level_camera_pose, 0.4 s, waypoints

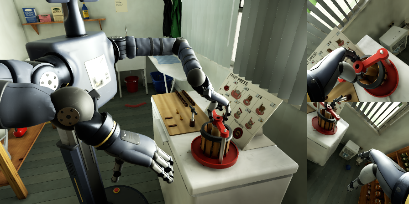R -44 341 301, 0 100 0, 99 0 16, 96, tips 15 -12 123, 21 106 124, 4 106 125, -13 107 122, -28 104 102. L 264 460 693, 0 100 0, -100 0 -2, 33, tips 15 -22 124, 24 -69 125, 5 -70 125, -10 -43 56, -22 -42 51. Base. Camera 667, -2 46 89, 100 5 0
R489585325500600500599500516096t500500500i500500500m500500500r500500500l500500500 L566615423500600500400500498033t500500500i500500500m500500500r500500500l500500500 B500500500

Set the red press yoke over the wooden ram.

L566615423500600500400500498039t500503500i500496500m500496500r500501500
